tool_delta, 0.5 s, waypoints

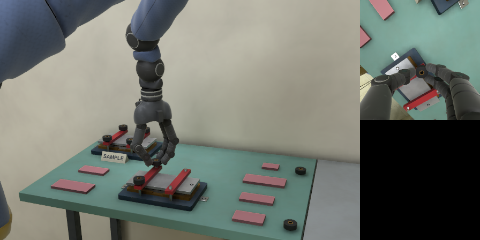R -84 497 1175, 1 100 0, 86 -1 52, 21, tips 0 -21 176, 15 23 178, -15 23 178. Base. Camera 1376, -1 31 95, 100 2 0

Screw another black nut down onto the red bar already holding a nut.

R500500502500500523485t500511496i500491497m500492498 B500500500
